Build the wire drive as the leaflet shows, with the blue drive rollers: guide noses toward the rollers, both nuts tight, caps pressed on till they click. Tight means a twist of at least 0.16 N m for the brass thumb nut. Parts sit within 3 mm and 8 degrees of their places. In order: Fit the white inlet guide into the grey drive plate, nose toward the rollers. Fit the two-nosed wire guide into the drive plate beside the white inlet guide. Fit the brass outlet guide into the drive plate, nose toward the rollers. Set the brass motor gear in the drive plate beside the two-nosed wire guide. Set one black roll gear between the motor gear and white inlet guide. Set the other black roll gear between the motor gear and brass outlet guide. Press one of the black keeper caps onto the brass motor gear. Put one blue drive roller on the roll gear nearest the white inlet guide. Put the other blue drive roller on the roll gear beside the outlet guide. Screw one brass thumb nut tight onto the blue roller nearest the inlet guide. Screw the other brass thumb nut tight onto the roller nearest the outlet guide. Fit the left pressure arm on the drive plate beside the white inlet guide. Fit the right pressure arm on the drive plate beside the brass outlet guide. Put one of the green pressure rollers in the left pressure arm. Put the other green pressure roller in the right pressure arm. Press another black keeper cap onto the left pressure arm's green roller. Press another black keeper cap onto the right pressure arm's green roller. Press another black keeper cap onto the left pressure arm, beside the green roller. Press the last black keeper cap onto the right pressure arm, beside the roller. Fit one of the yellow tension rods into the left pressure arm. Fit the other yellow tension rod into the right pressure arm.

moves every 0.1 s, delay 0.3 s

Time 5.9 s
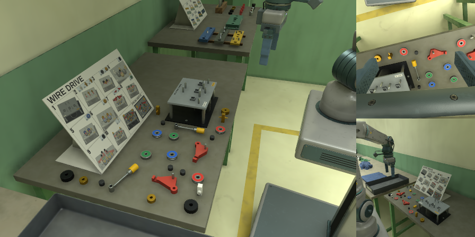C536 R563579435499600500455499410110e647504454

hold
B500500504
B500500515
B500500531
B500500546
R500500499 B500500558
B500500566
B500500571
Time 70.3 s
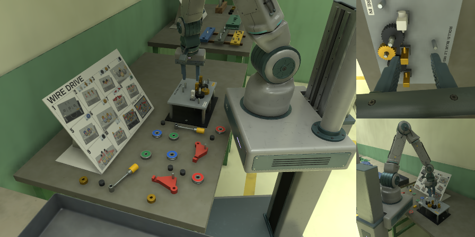C536 R506631496505598518402502518043e522503436

R457507454497488500500
R458507453497488500500
R459508452496487499500
R461509451496487499500
R462510450496487500500
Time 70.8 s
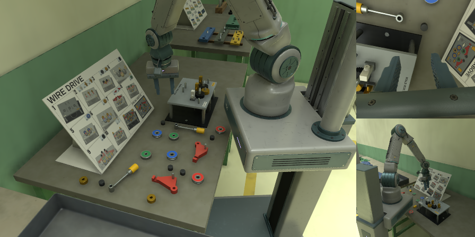C536 R483633474503599514400504499043e518507424

R463511449496487500500
R464511449496488500500
R466512448496488500500
R468513446496489501500
R470515446497489501500
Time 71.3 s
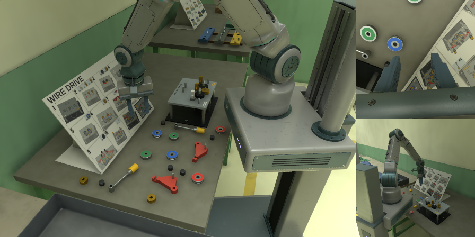C536 R462638447502600509403504474043e512515414

R471516446497490501500
R474518445497491500500
R478520447497491500500
R484521457497493501500e491525483
R490519471498496501500
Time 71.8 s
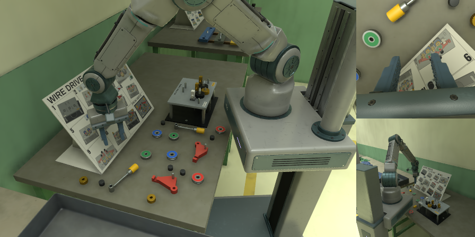C536 R444646418501600503411502454043e506526404

R496511486499498501500
R499504496
hold
hold
hold
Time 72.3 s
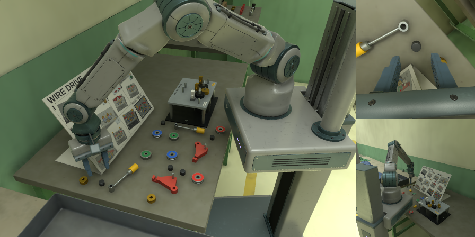C536 R436655398500600500416500445043e501538396

hold
R500510500500500500489
R500520500
R500526500
R501525500
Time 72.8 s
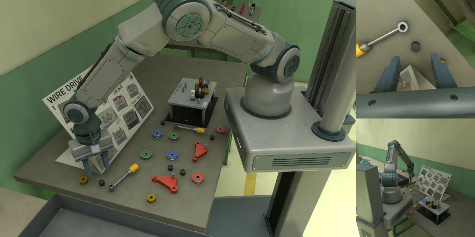C536 R436656398500600500417500445038e501538396

R500520501
R500514500
R500508500
R500502500
hold
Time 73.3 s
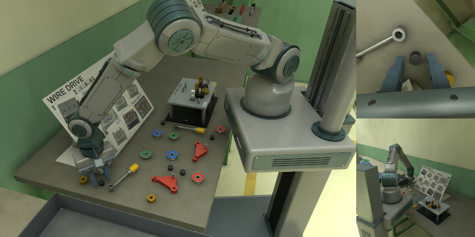C536 R436668398500600500416500445032e497546395

hold
R500500500500500500468
hold
hold
hold
hold
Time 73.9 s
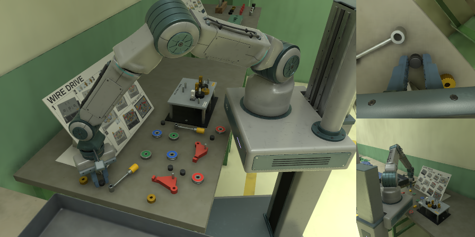C536 R436669398500600500417500445017e496547395

hold
R501486502500499500500
R503471507500498500500
R510463521500496500500
R518464535500495500500
R524468544500494499500
R527472548500493499500
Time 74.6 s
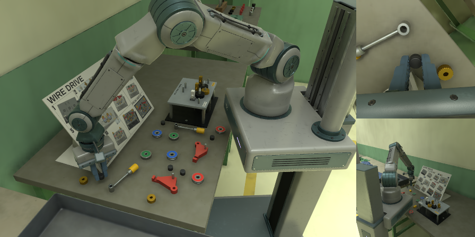C536 R437661400500600500418499443017e498542396

R530477548500492499500
R532479548501492500500
R533481548501492500500
R534483547500491499500
R536485547500491499500
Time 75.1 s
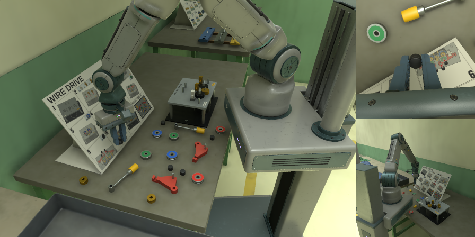C536 R453645427499600500427499432017e508518415

R537486547500491500500
R538487546500490500500
R538488545500490499500e521484525
R539489545501491499500
R540490544501491500500
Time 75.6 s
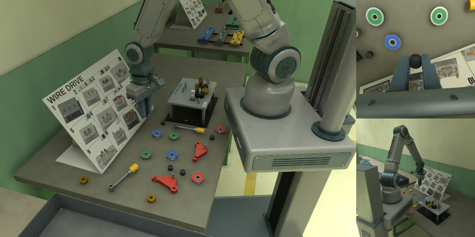C536 R471637450499600499439499421017e517507429

R542491544500491500500
R542492544500492499500
R542494543500492499500
R543496541500492500500
R545498541501492500500
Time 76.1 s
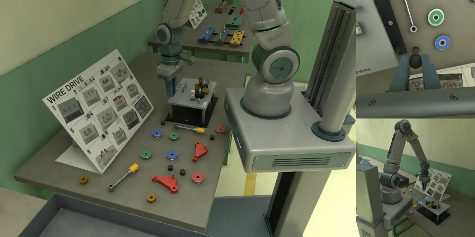C536 R494632474499600500454499411017e529499444

R545501540501493499500
R542507536500494499500
R536514530500495500500
R522520518
R508522506
